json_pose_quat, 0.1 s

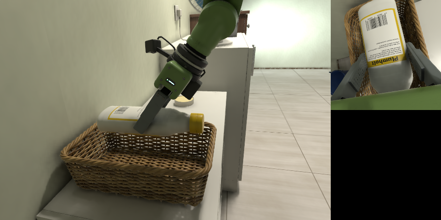R 530 101 124, 59 8 -81, 0 -100 -10, 78. Camera 370 492 320, 27 -88 -39, -96 -27 -6
{"arm": {"position": [0.530, 0.101, 0.124], "rotation": [0.045, -0.950, 0.015, -0.307], "gripper": 0.078}}

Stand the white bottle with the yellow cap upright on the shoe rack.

{"arm": {"position": [0.528, 0.099, 0.135], "rotation": [0.046, -0.949, 0.014, -0.311], "gripper": 0.068}}
